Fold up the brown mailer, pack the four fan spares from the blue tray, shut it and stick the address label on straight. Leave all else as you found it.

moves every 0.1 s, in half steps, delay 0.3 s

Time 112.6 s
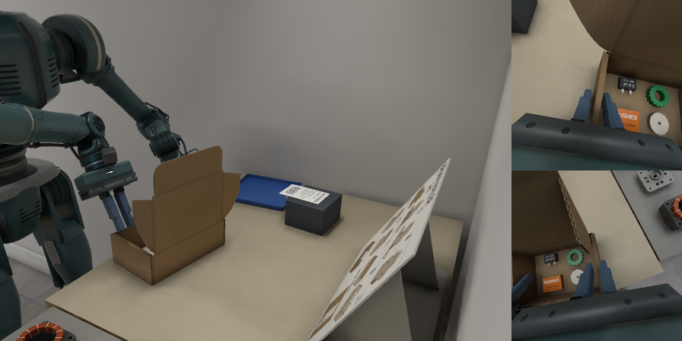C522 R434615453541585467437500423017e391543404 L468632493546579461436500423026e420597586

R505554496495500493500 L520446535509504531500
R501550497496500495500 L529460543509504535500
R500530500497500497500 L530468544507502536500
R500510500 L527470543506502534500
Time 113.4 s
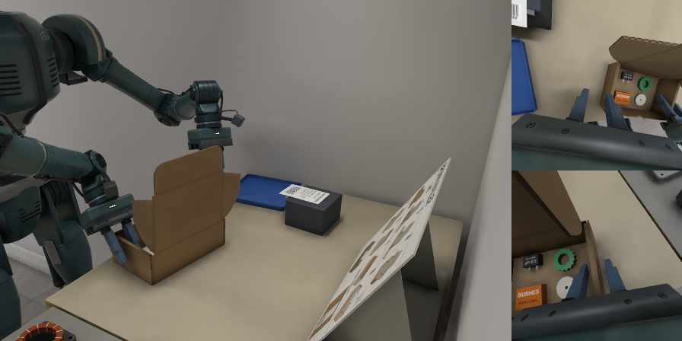C522 R436632452548579461437500423030e393554409 L475609507510595470437483424030e434584584

R500500500500500500470 L506500500501500502470
L542492497504502511500
L575486489508504522500
L583488466505506526500
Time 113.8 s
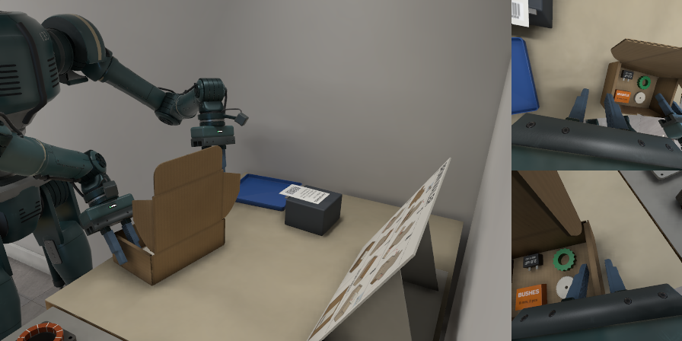C522 R436632452548579461437500423030e393554409 L475609507509595471437483425029e435583584

L575496448501506525500
L555502441500504523500
L538506441498504522500
L507508450497504514500
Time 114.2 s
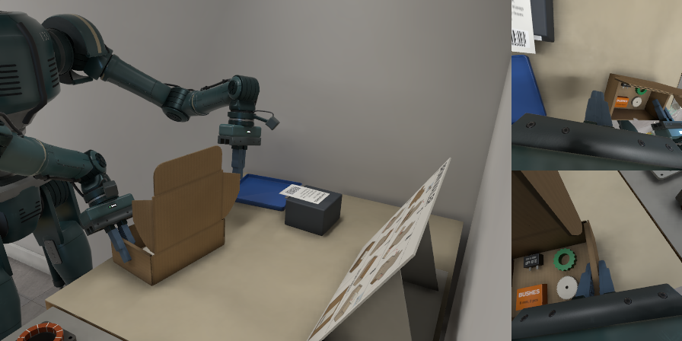C522 R436632452548579461437500423009e393554409 L490607502492596474438475426000e443576571

L471506464500502504500
L455506489495498498500
L453504518486494492500
L453502533479490491500
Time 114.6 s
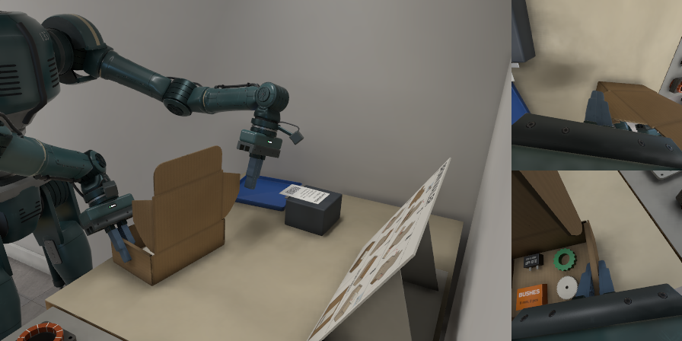C522 R436632452548579461437500423009e393554409 L495608491477594474440465428000e449567551

L449500528475490490500e461554594
L452500514477490485500e458546580
L457500499481488477500
L462500484483486472500
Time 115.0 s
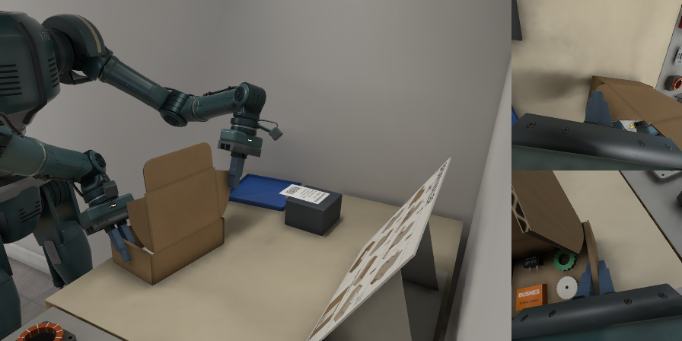C522 R436632452548579461438500422009e393554409 L485608494485591462441461429000e443578563

L466500477483486472500
L469500475485488471500
L476500475491490469500
L482502475496490467500
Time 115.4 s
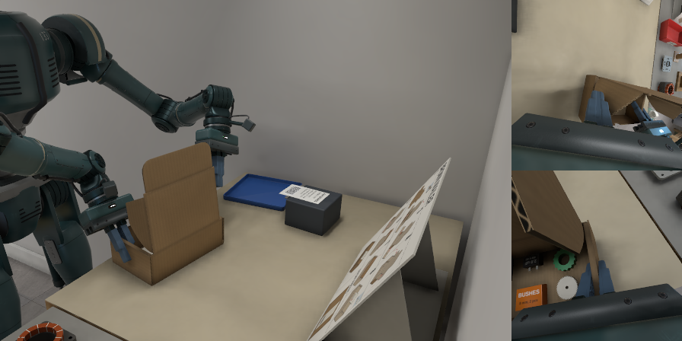C522 R435632452548579461437500422009e393554409 L476608493506586449441462429000e434587578

L486502473498492467500
L489502470497494465500
L490502463497494465500
L497500452500496466500
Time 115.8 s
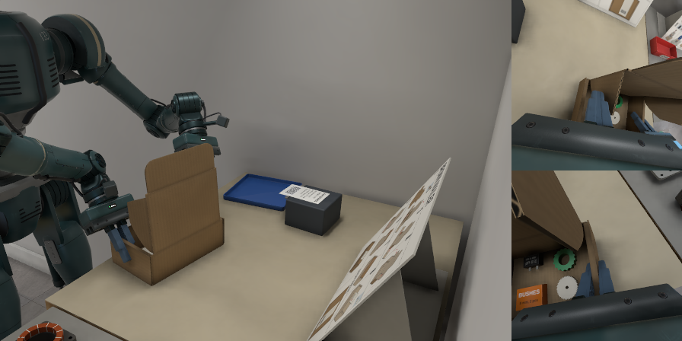C522 R435632452548579461437500423009e393554409 L471608488530578445439472426000e427593582

L503500441501498470500
L515502437502498471500
L526502439504498471500
L522500457503500480500
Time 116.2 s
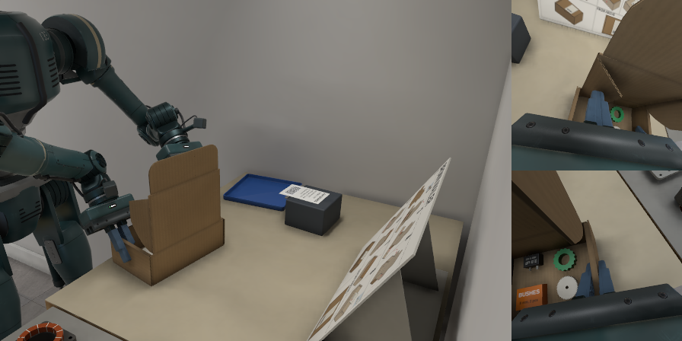C522 R435632452547579460436500423009e393554409 L470608479552567446436488424000e422598578

L508500482501502491500
L481500512503502503500
L450496536509500512500
L435476542515500518500
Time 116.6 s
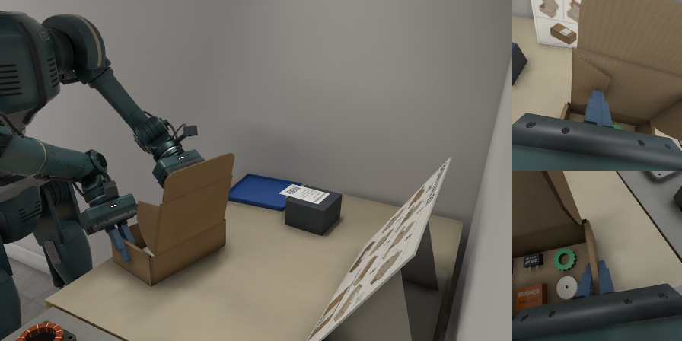C522 R436632452547579460435500424009e393554409 L473608469563558448436500423000e422600567

L434452536519500523500
L448432522520500525500
L464418507519502527500e550462430
L480412497518502530500e561444419
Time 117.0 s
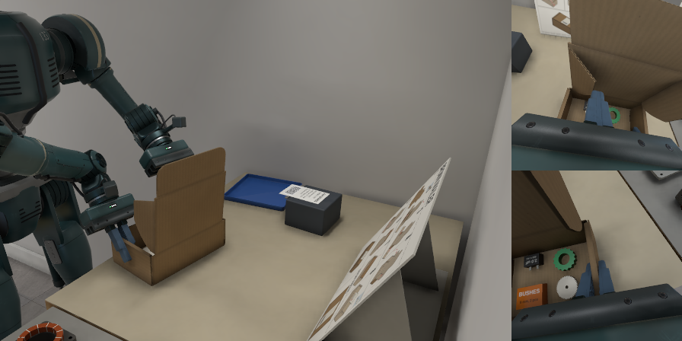C522 R436632452548579461436500423009e393554409 L462604476557567452436500423000e421601569

L488410492518502530500e574420425
L499412485518502530500e580398440
L507416478518502530500e579376460
L522440468516502526500e562382472
